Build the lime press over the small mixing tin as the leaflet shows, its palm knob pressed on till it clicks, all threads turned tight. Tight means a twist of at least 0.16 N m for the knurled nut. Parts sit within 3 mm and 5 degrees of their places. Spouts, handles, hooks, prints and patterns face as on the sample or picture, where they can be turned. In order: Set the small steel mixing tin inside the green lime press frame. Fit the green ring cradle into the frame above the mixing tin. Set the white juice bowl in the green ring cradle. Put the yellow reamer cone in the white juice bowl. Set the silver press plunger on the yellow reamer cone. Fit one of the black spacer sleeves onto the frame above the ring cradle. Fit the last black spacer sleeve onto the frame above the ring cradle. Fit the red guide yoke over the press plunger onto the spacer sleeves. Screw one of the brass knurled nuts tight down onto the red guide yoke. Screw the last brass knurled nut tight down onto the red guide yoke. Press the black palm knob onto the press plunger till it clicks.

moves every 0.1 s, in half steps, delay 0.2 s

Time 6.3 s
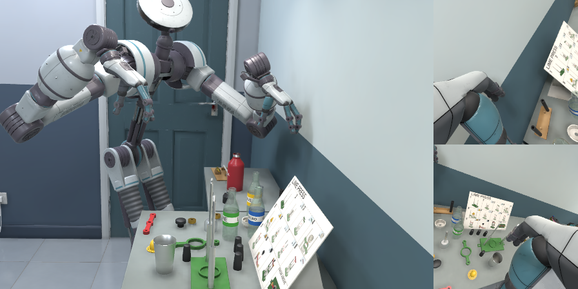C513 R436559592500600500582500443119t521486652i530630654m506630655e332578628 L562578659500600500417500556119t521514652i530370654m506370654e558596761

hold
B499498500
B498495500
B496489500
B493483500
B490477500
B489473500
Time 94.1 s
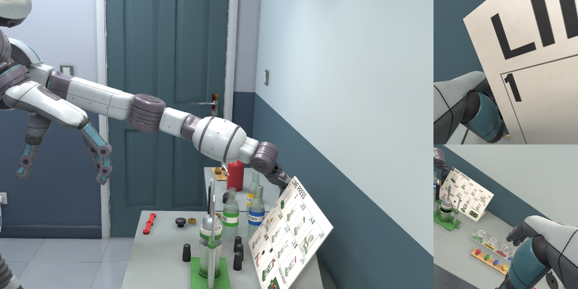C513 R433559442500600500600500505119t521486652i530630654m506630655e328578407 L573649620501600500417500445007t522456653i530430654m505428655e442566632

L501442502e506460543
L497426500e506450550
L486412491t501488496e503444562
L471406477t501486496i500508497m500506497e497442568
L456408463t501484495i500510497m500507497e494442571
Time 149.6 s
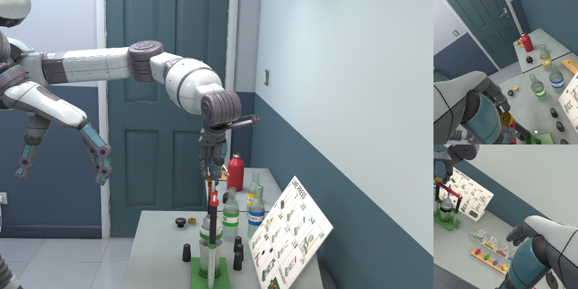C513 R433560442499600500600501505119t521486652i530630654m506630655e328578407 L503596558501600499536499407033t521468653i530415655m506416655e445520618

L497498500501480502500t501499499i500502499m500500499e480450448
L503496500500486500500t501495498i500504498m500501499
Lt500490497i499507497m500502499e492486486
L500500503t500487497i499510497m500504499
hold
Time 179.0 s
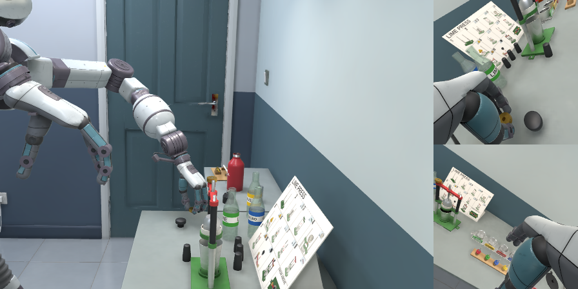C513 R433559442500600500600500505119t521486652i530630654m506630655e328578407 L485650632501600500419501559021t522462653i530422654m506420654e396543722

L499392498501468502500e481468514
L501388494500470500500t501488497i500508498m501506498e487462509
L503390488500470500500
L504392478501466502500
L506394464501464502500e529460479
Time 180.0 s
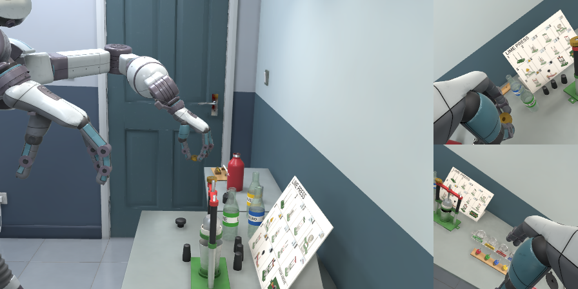C513 R433559442499600500600501505119t521486652i530630654m506630655e328578407 L486597620501600499400501502020t522462653i530423654m506421654e397526721

L517470390503468500500e596474394
L515478388501468502500e592480385
L515482388500470500500e584484380
L518480388502470499500e576484376
L519482390502470499500e570486371
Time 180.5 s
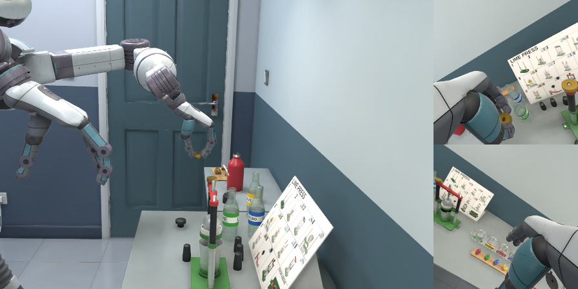C513 R433559442499600500600501505119t521486652i530630654m506630655e328578407 L490588593500600499404500472020t522462653i530423654m506421654e421519696

L519480390500470500500e560488368
L521482392500470500500e552492367
L522478390502468499500e544494365
L522484393502470499500e537500363
L523482392500472500500e528500364
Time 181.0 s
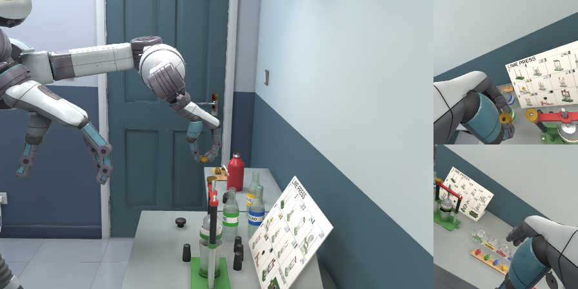C513 R433559442499600500600501505119t521486652i530630654m506630655e328578407 L495583565500600500415500447020t522462653i530423654m506421654e438515664

L525482391500474500500e520502363
L525486391500474500500e510496360
L525490394500474497500e500490360
L523500402500470497500e494502364
L518516416500466497500e491522374
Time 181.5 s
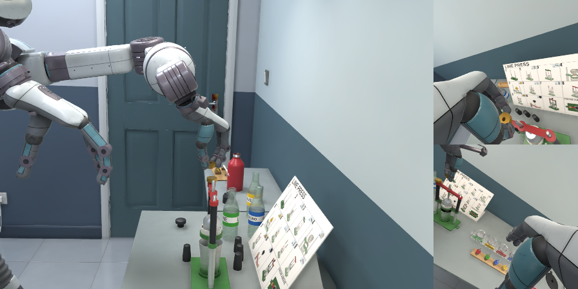C513 R433559442499600500600501505119t521486652i530630654m506630655e328578407 L502579537499600500431499427020t522462653i530423654m506421654e444515628

L513538446500468500500e492536407
L508552477499472498500e496540444
L503552498499480498500
L500538503
L500520503
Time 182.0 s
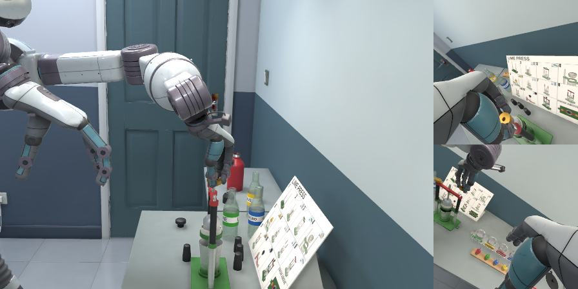C513 R433560441499600500600501505119t521486652i530630654m506630655e328578407 L505587522500600500454500411020t522462653i530423654m506421654e443521601

L500506500502500499500t500493499i500505499m500504499
hold
L499500498t500491498
Lt500489497i499506498
Lt500488497i499507498m500505498
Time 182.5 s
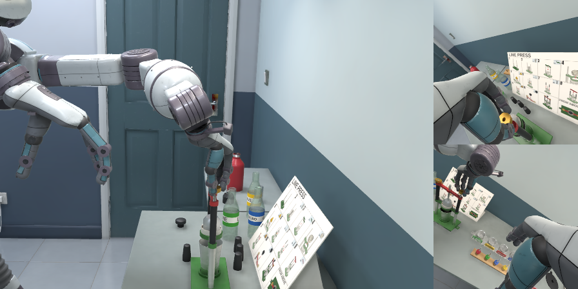C513 R433559442500600500600500505119t521486652i530630654m506630655e328578407 L505591522500600500456500410021t522463653i530423655m506421655e443524599

Lt501487497
L500498503
hold
L500500500
hold
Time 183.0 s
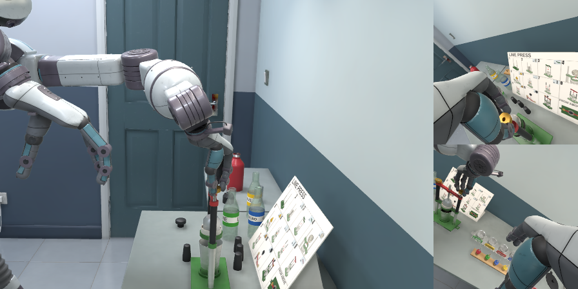C513 R433559442500600500600500505119t521486652i530630654m506630655e328578407 L505591522500600500456500410020t522462653i530423655m505421654e443524599

hold
L500502500
L500504500
L500508500
L500510500
L500514500
L500514500
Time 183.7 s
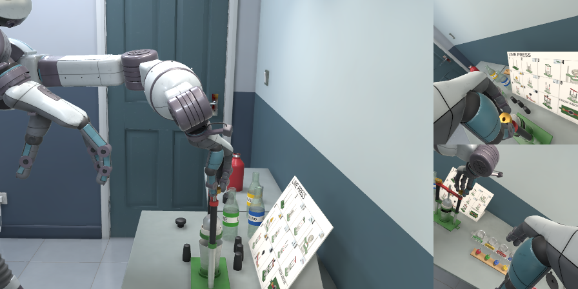C513 R433559442500600500600500505119t521486652i530630654m506630655e328578407 L505592522500600500456500410020t522462653i530423655m505421654e443525599

L499518498
L499522498
L500522500498500501500t500488496i500508497
L503506500
hold
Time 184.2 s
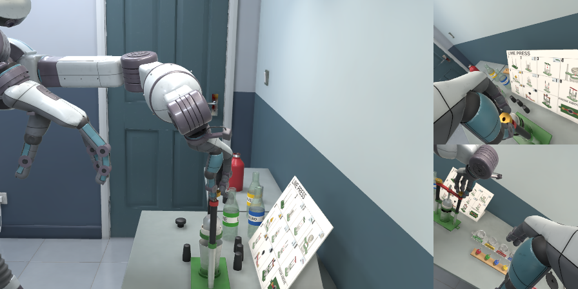C513 R433559442500600500600500505119t521486652i530630654m506630655e328578407 L505595522500600500456500410020t522462653i530423655m505421654e443527599

hold
L501500502500516500500
L501500502500536500500e509506540
L501500502500560500500e512514568
L501502502499578498500e514522588
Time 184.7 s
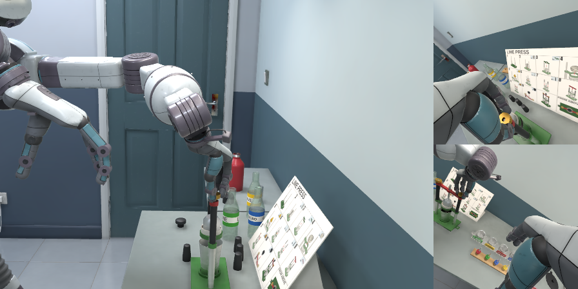C513 R433559442500600500600500505119t521486652i530630654m506630655e328578407 L505595522500600500452500412020t522462653i530424654m505422654e443527600

L500500500499592498500i499506499
L498500501499600498500
L498500501498604501500e502492612
L498502501498606501500
L500502503498604501500e493504603
